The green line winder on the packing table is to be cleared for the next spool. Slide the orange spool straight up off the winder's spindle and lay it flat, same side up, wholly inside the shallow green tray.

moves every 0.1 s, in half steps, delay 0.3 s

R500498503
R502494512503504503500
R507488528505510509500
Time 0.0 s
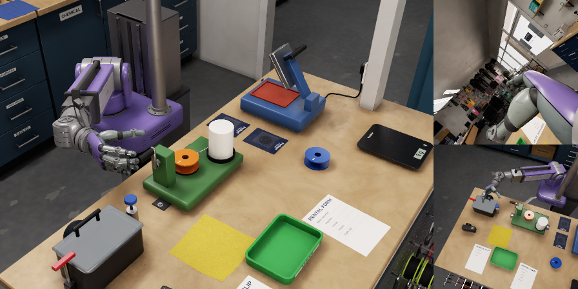C537 R454685494600491498497486401093t515490622i521603619m504605623r487605619l472601598e405703546

R515480543510516515500
R519472552513522518500
R523466553514526523500
R527460551514526523500
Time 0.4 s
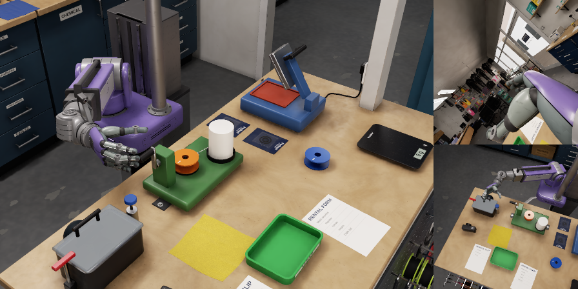C537 R455684497600495494493489401093t515490622i521603619m504605623r487605619l472602598e406701550

R529456544515526524500
R529454541515526524500
R531454547515526524500
R531458553514526523500
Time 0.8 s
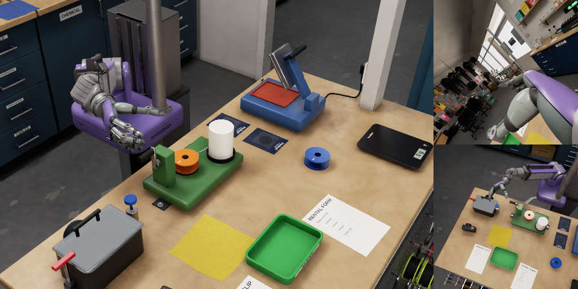C537 R460678506597512477477496403093t515490622i521603619m504605623r487605619l472602598e413689566

R531462563514526523500
R528468571514526523500
R525476580514526523500
R521484584516526523500
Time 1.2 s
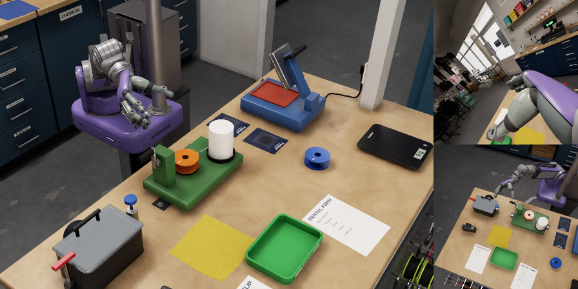C537 R467670516587531462460501408093t515490622i521603619m504605623r487605619l472602598e425674578

R518492587516526523500
R516498588515524524500
R518500587515524524500
R519498583516524523500
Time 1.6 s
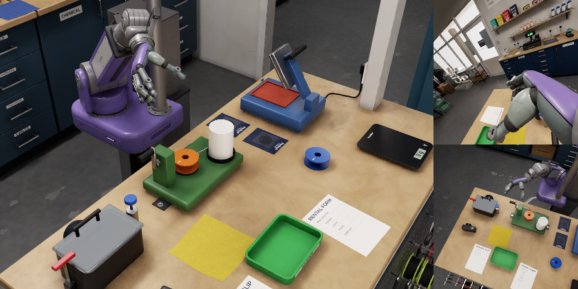C537 R471666532572548450443502418093t515490622i521603619m504605623r487605619l472602598e437663594

R520496577516526523500
R522492573518526524500
R521488566516522523500
R517486558514520520500
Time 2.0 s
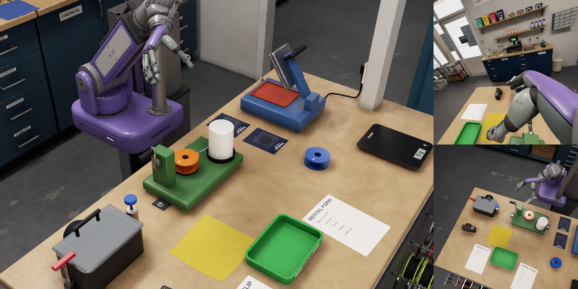C537 R474666549554563444428499430093t515490622i521603619m504605623r487605619l472602598e450656608

R511488548511516517500
R508492538510512515500
R504496523508508509500
hold
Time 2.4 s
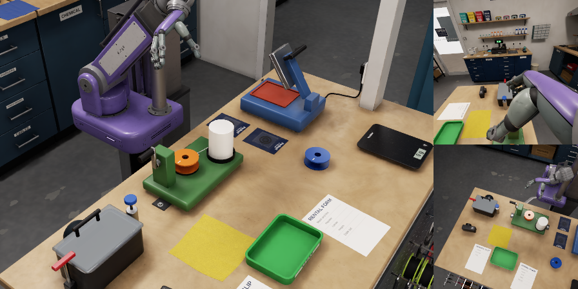C537 R477663562534574443418494443093t515490622i521603619m504605623r487605619l472602598e464649617

hold
hold
hold
hold
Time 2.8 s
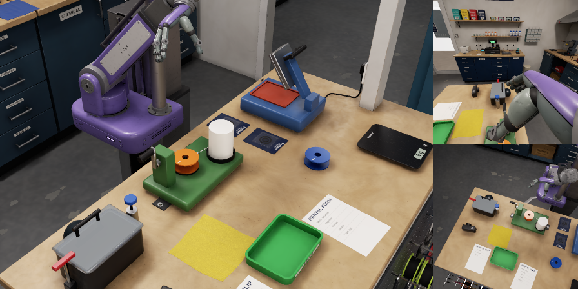C537 R477663566527578444416491447093t515490622i521603619m504605623r487605619l472602598e469646620

R494498499
hold
hold
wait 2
R497504500
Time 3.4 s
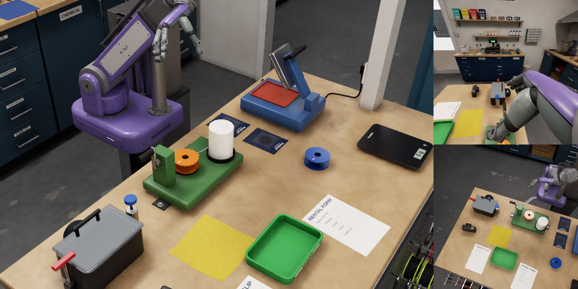C537 R477663566527578444416491447093t515490622i521603619m504605623r487605619l472602598e469646619

R497514500e502516499
R497524500e500524500
R497532500e502534499
R497538500e502540499
R496548501e500550500
R497556503e500556500
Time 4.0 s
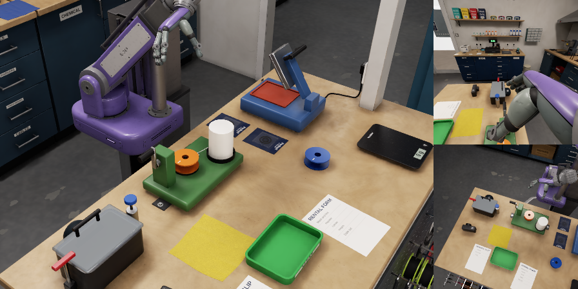C537 R477666566527578444416491447093t515490622i521603619m504605623r487605619l472602598e469649619

R498554501e500554500
R497548500e500548500
R497542500e502544499
R497546500e502546499
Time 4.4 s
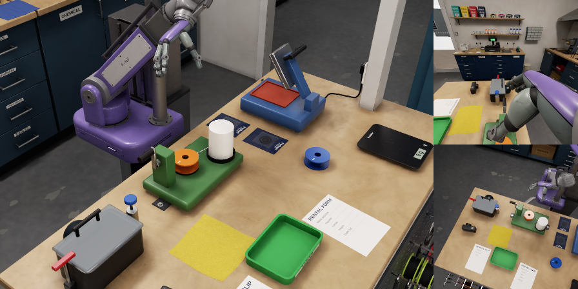C537 R477674566527578444416491447093t515490622i521603619m504605623r487605619l472602598e469659619

R497540500e502542499
R497536500e502538499
R496542501e502544499
R496546501e500548500
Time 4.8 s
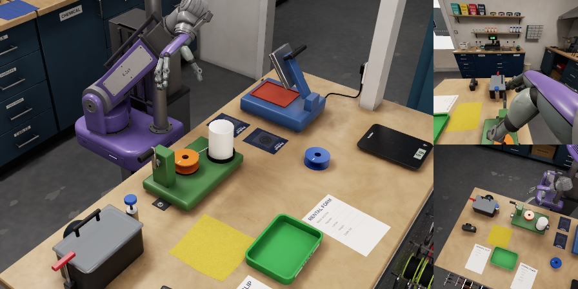C537 R477686566527578444416491447093t515490622i521603619m504605623r487605619l472602598e469669619

R497546500e499546498
R497544500e502546499
R497544500e502546499
R497544500e502546499
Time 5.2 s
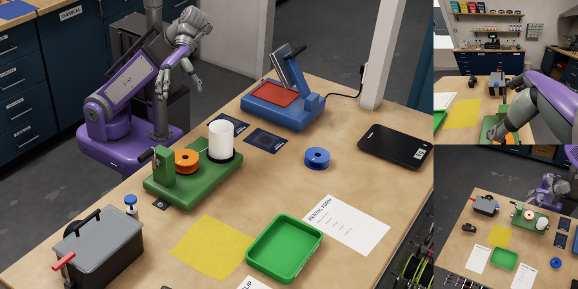C537 R477694566527578444416491447093t515490622i521603619m504605623r487605619l472602598e469678619

R498548501e501548502
R498546501e500546500
R497542500e502544499
R497540500e502542499
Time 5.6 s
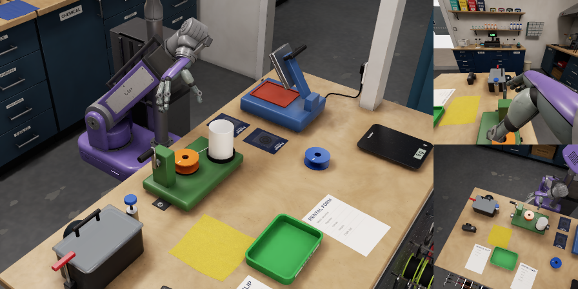C537 R477704566527578444416491447093t515490622i521603619m504605623r487605619l472602598e469688619

R497544500e500546500
R497546500e500548500
R497546500e500548500
R497540500e502542499
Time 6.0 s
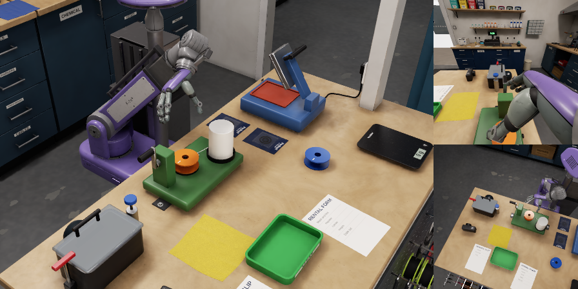C537 R477713566527578444416491447093t515490622i521603619m504605623r487605619l472602598e469697619

R496534501e500536500
R496524501e500526500
R498514501e502516499
hold
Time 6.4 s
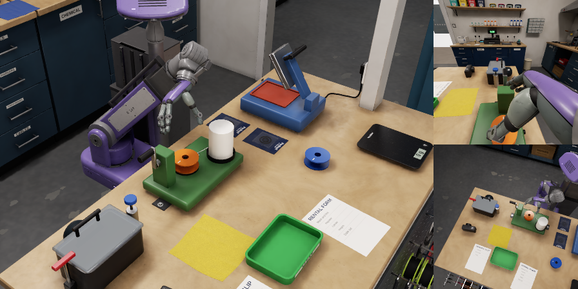C537 R477723566527578444416491447093t515490622i521603619m504605623r487605619l472602598e469706619

hold
hold
hold
R502522496500502497500
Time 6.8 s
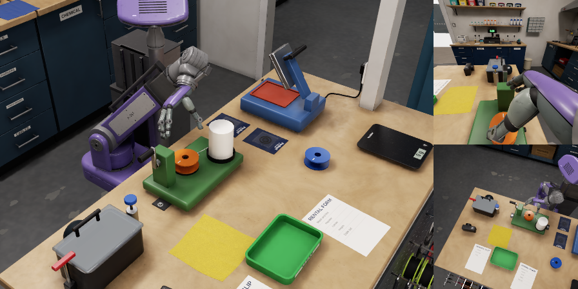C537 R477726566527578444416491447093t515490622i521603619m504605623r487605619l472602598e469710619

R506546492503504495500
R508566491504508492500
R508574494504508489500
R506578495504506492500
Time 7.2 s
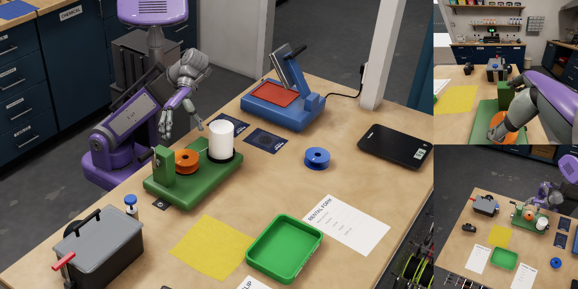C537 R478729566528578444415492447093t515490622i521603619m504605623r487605619l472602598e470711619

R503574497503504495500
R502564499
R500552500
R497536500
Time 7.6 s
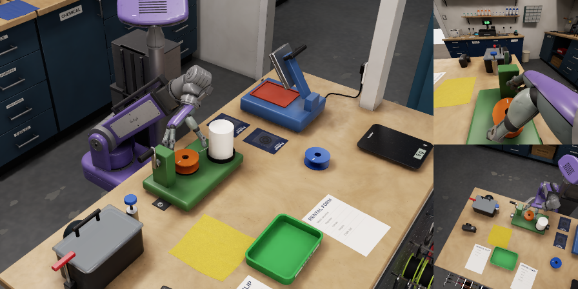C537 R480744564530578445413499451093t515490622i521603619m504605623r487605619l472602598e471723617

R497522500
R497510500
hold
hold
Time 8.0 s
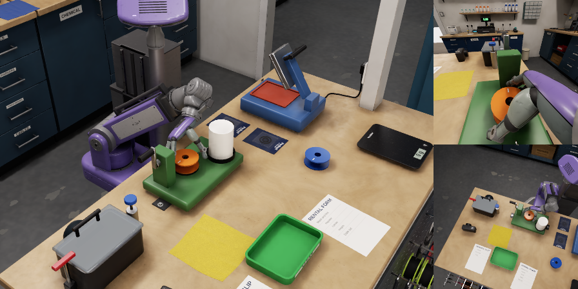C537 R480754564530578445412499452093t515490622i521603619m504605623r487605619l472602598e470732617

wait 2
R497500500t500503500i500497501m500497500r500497500l500498501
R494500499t500507500i500494502m500493500r500493500l500495503
R493500498t500510500i500491503m500490500r500490500l500493504
R493498498t500511500i500490503m500489500r500490500l500493503
Rt500511500i500501500m500489500r500490500l501493503
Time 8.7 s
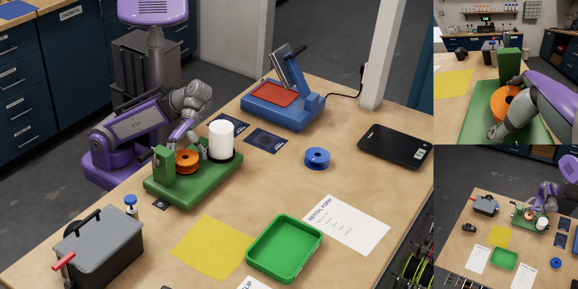C537 R480755564530578445412499452093t515492622i521602620m504603623r488603620l472600599e470733617

R496500498t500511500m500489500r500490500l501493503
Rt500498500m500489500r500489500l500494502
Rm500489500r500502500l500493502
Rm500489500l500492502
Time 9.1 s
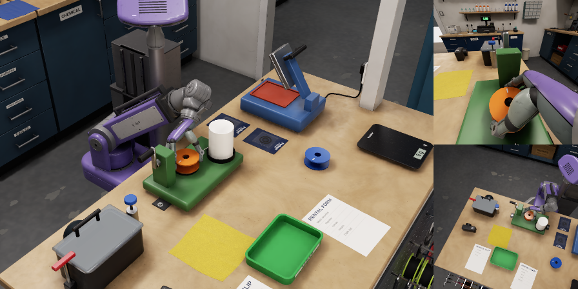C537 R479755564530578445412500452074t515504622i521596621m504590623r488591620l472591603e469733617

hold
Rt500508500i500496501m500499499r500500499l500502500
Rt501517500i500492502m500497499r500499500
Rt501522499i499490502m500495498r500497500
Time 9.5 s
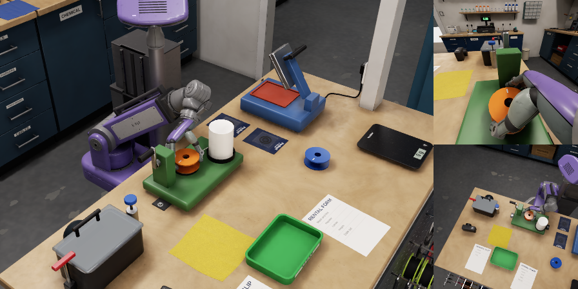C537 R479755564530578445412499452073t515501622i521599621m504580624r488592620l472582606e469734617

Rt500516499m500492498r500496500
Rt500517499i499489502m500486498l500498500
R497496500r500496500
R498488501e502490499
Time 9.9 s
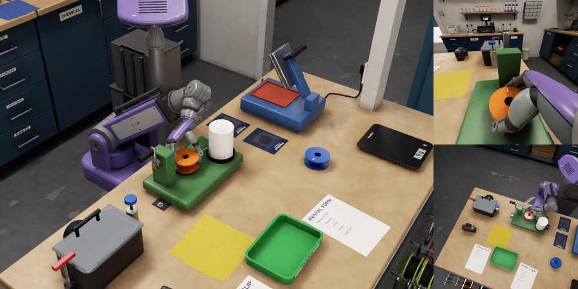C537 R479755564530578445412499452064t516509622i521594622m504582623r488591619l472585606e469734617

R498478501i500491501m501487497r500496500e502480499
R498466501e502468499
R498456501e502458499
R498446501e502448499
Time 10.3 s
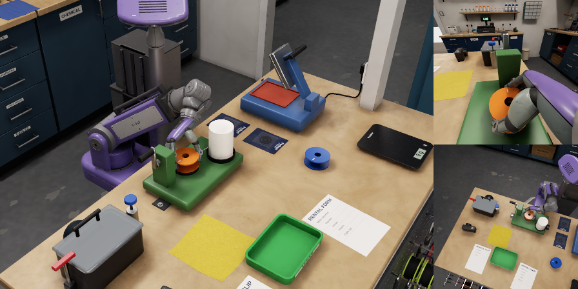C537 R479754564530578445412499452063t515508622i521592622m504580624r487589619l472583606e469733617

R498440501t499518498l500500501e502442499
R497442500e502444499
R497448500e502450499
R497450500e500452500
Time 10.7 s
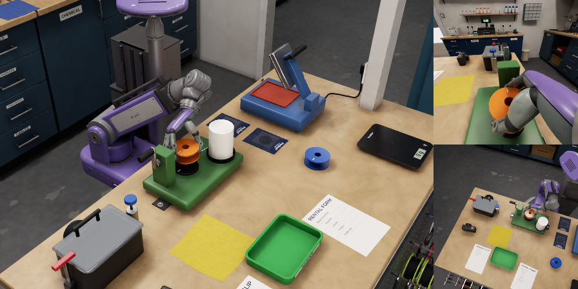C537 R479746564530578445412499452063t516508622i521592622m504580623r487588619l472583606e469724617

R497458500e502460499
R497458500t498516499e500460497
R497458500e500460497
R497456500e503456500
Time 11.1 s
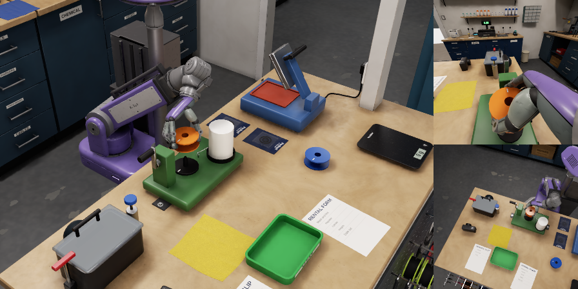C537 R479734564530578445412500452062t516509622i521592622m504580623r487588619l472583606e469713617

R497454500e503456500
R498450501e502452499
R498454501e500454500
R497456500e499456498
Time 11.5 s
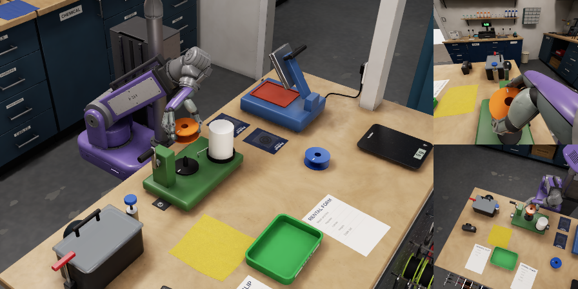C537 R479726564530578445412499452063t515509622i521592622m504580623r487589619l472583606e469705617

R497456500e502458499
R497454500e502456499
R496456501e500456500
R496456501t497517498i500492501e500458500
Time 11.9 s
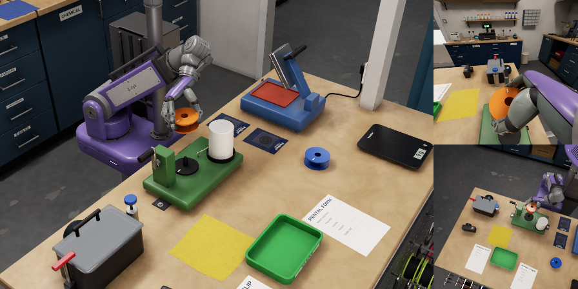C537 R479716564530578445412500452063t515509622i521592622m504580623r487589619l472583606e469696617

R498462501e503460500
R498470501e502470499
R497482500
hold
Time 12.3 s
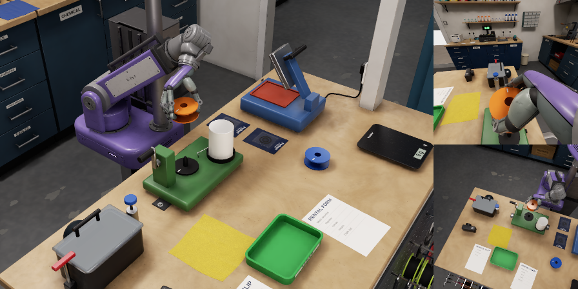C537 R479707564530578445412500452063t515509622i522592622m504581623r487589619l472583606e469687617

Rt499516499i499492501r500496501
hold
hold
R515500480500492500500t500516499r501498500
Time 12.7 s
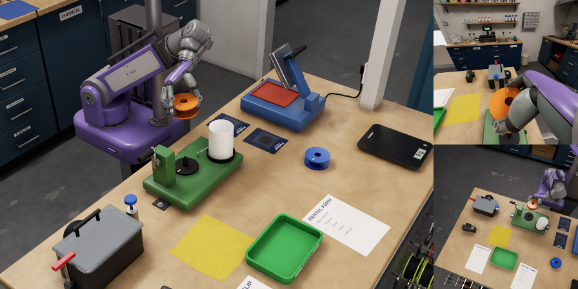C537 R479704564530578445412499452062t514509621i522593622m504581623r487589619l472583606e469683617

R535504458500484500500
R557514434500478500500
R568524425500474500500
R573534419500472500500
R570538421500472500500
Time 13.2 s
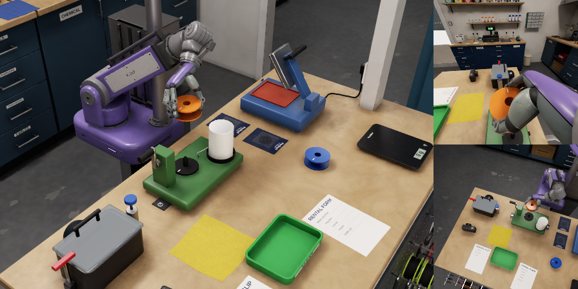C537 R483705560532578447415499447063t514509622i521593622m504581623r488589619l472583606e471683614

R570540421500472500500
R571544423500474500500
R571548423500474500500
R570550424499474498500
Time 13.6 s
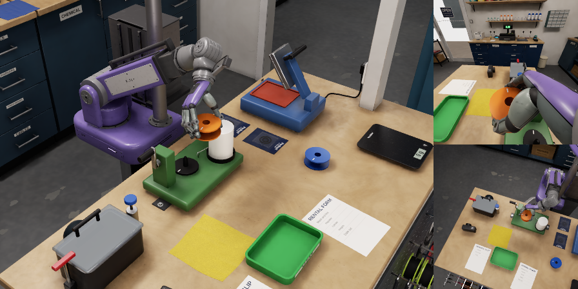C537 R498711544541579454426499433063t514509622i521593622m504581623r488589619l472583606e478687601

R568550423499474498500
R567552424500476500500
R568554425500476500500
R568554425500476500500
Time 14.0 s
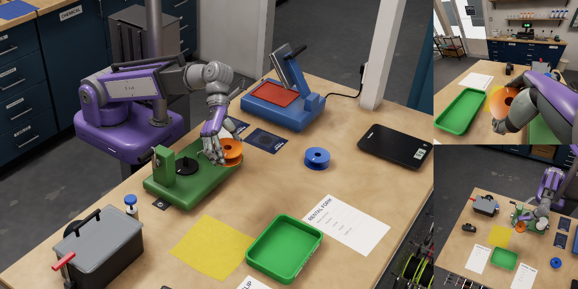C537 R513722529548579462439499421063t514509622i521593622m504581623r488589619l472583606e485694586

R566556427500474500500
R568558425498474501500
R566558427498474501500t501516499r499497500
R565560428500474500500
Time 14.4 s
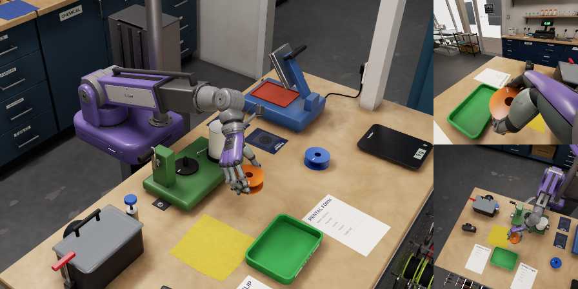C537 R528733514553580471453499411063t514509622i521593622m504581623r488589619l472583606e493703571

R557554434499476498500
R551548442499478498500
R540538457500480500500
R527528467500484500500
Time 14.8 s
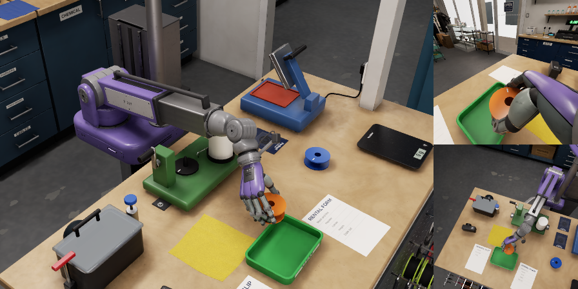C537 R542746499556580481471498404063t515509622i521593622m504581623r487589619l472583606e501712554

R513514484500490500500
hold
R498498501
Rt498516499i499493501
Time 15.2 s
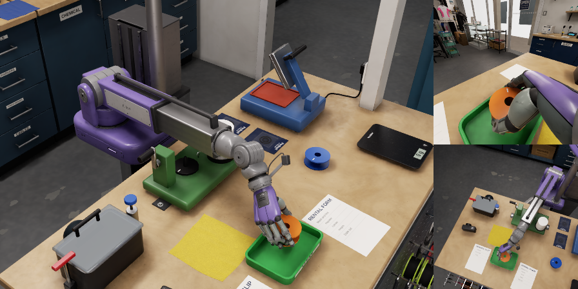C537 R551754490558580489484498401063t516509622i521593622m504580623r487589619l472583606e506720542

hold
hold
hold
R500496503
hold
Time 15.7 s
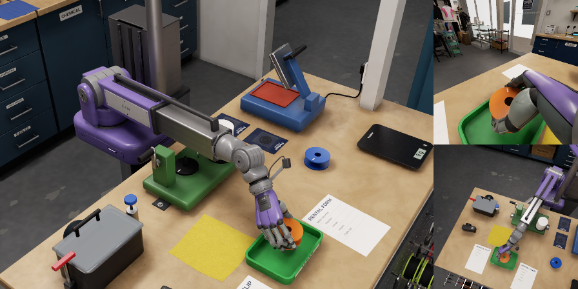C537 R552755489559580490486498401063t515509622i521593622m504581623r487589619l472583606e506720540

hold
R498496501
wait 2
R497518497
R498538494
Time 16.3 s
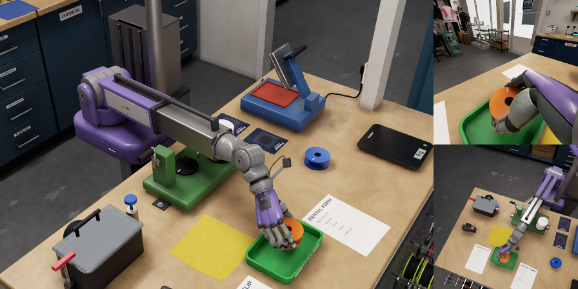C537 R552755489559580490486498401063t515509622i521593622m504581623r487589619l472583606e506720541

R498546494
R499538498
R498528501
R498520501
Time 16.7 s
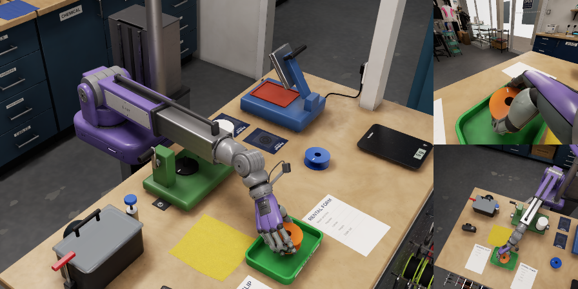C537 R552760489559580490486498401063t515509622i521593622m504581623r487589619l472583606e506723540

hold
hold
R498498501
hold
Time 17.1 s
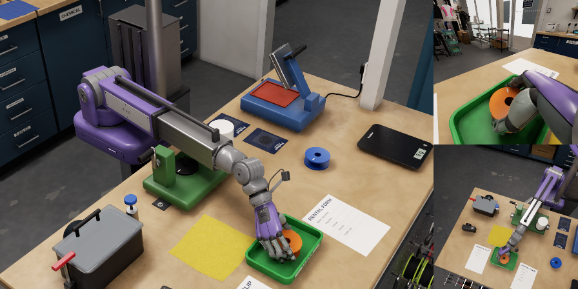C537 R552766488559580490486498401063t515509622i521593622m504581623r487589619l472583606e506729540

hold
Rt499508500i500497501m500494499r500499500
Rt501500500i500499500m500499500r500499500
Rt500499500i500501500m500501500r500501500l500501500
hold
Rt499500500m500501500r500501500l500502500
Rt499499500i500501500m500501500r500502500
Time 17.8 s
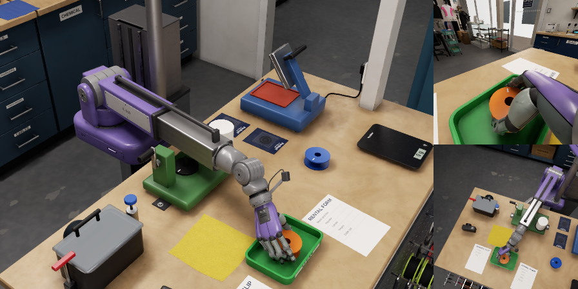C537 R552766488559580490486498401065t516508622i521594622m504582623r487590619l472583606e506730540

Rt500495500i500504499m500505500r500505500l500505498
Rt500490499i500508497m501513499r500506500l500510496
Rt500487500i500508498m501520499r500507500l500510496
Rt500489500i500504498m500516499r500508501l500511495
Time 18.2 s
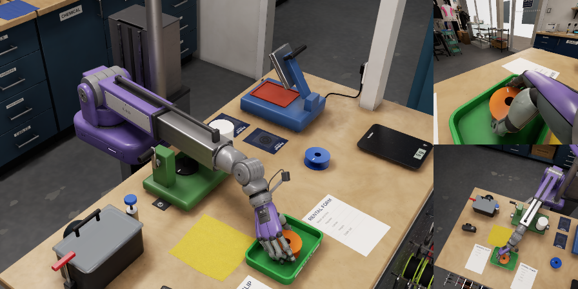C537 R552766488559580490486498401069t515506622i521596621m504584623r487591619l472585606e506730540

Rt500493500i500501500m500510500r500509500
Rm500503500l500506497
hold
hold
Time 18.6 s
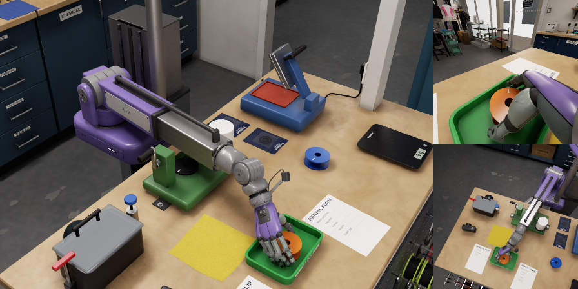C537 R552766488559580490486498401093t515493622i521604619m504602623r487600620l472596601e506730540

R497490500
R496478501
R491458502
R484440503
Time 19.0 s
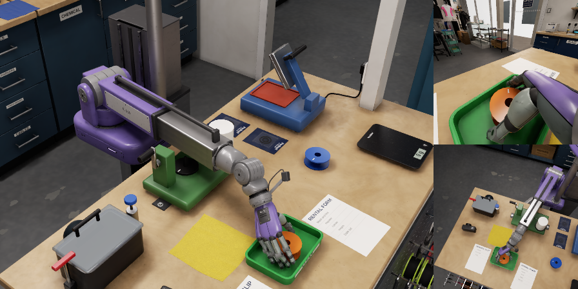C537 R552766488559580490486498401093t515490622i521603619m504605623r487606619l472602598e506730540

R477426504
R470416504
R465420505
R465436505
